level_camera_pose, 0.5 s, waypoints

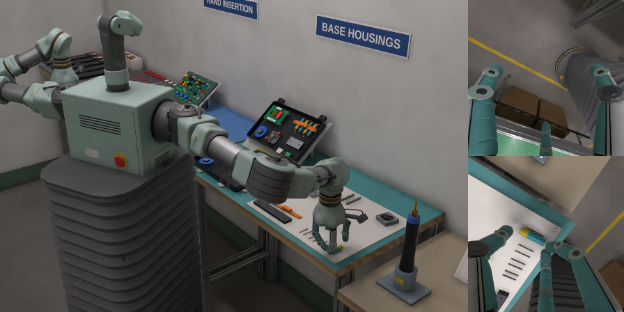R 251 895 1253, 3 100 2, -81 4 -59, 39, tips 0 -66 147, 7 4 147, -7 4 147. L -608 669 1814, 0 100 0, 100 0 9, 142, tips 0 82 147, 71 -41 147, -71 -41 147. Base. Camera 1711, -1 44 90, 100 2 0
R563724563503600502419504441039t500500500i500500500m500500500 L348667704500600500600500509142t500500500i500500500m500500500 B500500500

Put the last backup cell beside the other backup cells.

R563728563503600502419504441040t500498500i499500500m501500500
